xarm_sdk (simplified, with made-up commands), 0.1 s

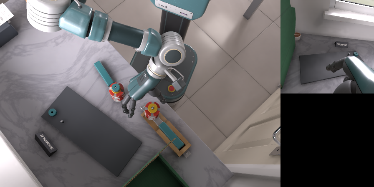R 447 62 159, 29 29 -91, 67 -74 -2, 96, tips 15 -12 123, 23 102 126, 6 106 125, -10 40 66, -21 39 59. Camera 609 119 981, -23 -11 -97, -40 92 -1
arm.set_servo_cartesian([447.3, 61.6, 159.2, -178.8, -23.9, 41.8])
arm.set_gripper_position(850)
arm.move_thumb(14.8, -11.8, 122.9)
arm.move_index(23.2, 101.6, 125.6)
arm.move_middle(6.1, 106.4, 125.3)
arm.move_ring(-9.8, 39.9, 65.9)
arm.move_little(-21.2, 38.9, 59.2)

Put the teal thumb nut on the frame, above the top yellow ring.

arm.set_servo_cartesian([451.2, 52.3, 159.0, -178.9, -24.3, 41.8])
arm.set_gripper_position(708)
arm.move_thumb(14.8, 4.2, 124.9)
arm.move_index(24.2, 93.6, 125.6)
arm.move_middle(6.1, 95.4, 125.3)
arm.move_ring(-9.9, 40.0, 65.5)
arm.move_little(-21.0, 38.8, 59.1)
